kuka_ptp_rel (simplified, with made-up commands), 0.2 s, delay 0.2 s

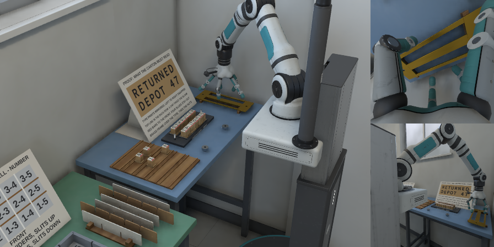R joints 40 42 95 0 43 47, 492 -363 71, -1 1 -100, 5 -100 -1, 100, tips 0 -58 147, 109 -36 132, 34 46 147, -34 47 147, -113 -37 129. Torso joints 754. Base. Camera -391 1678 1220, 41 -76 -51, -88 -47 -1

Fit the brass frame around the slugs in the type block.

PTP_REL {A1 0.14, A2 0.21, A3 0.06, A4 0.15, A5 -0.38, A6 0.07}
GRIP(100.2)
